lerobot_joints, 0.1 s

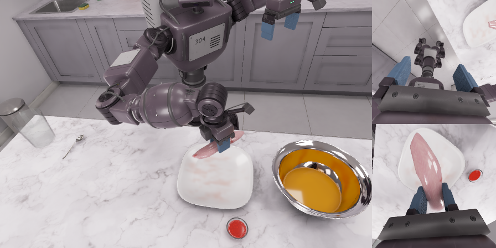R joints 69 67 -39 95 -91 101 -45, 645 -311 196, 4 11 -99, 100 -8 3, 34. L joints 128 48 -79 92 -57 97 -107, 542 13 412, 0 0 -100, 0 -100 0, 94. Torso joints 223. Camera 1016 -613 753, -63 33 -70, 55 83 -10
{"right_j1.pos": 69.2, "right_j2.pos": 66.7, "right_j3.pos": -39.4, "right_j4.pos": 94.7, "right_j5.pos": -91.2, "right_j6.pos": 100.9, "right_j7.pos": -44.5, "right_grip.pos": 36, "left_j1.pos": 127.8, "left_j2.pos": 48.5, "left_j3.pos": -79.1, "left_j4.pos": 92.0, "left_j5.pos": -57.4, "left_j6.pos": 97.0, "left_j7.pos": -106.9, "left_grip.pos": 100, "t1.pos": 223.0}

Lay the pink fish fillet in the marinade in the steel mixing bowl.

{"right_j1.pos": 74.0, "right_j2.pos": 61.5, "right_j3.pos": -40.6, "right_j4.pos": 89.1, "right_j5.pos": -93.1, "right_j6.pos": 100.6, "right_j7.pos": -35.3, "right_grip.pos": 34, "left_j1.pos": 127.9, "left_j2.pos": 48.4, "left_j3.pos": -79.1, "left_j4.pos": 92.0, "left_j5.pos": -57.4, "left_j6.pos": 97.0, "left_j7.pos": -106.9, "left_grip.pos": 100, "t1.pos": 222.9}
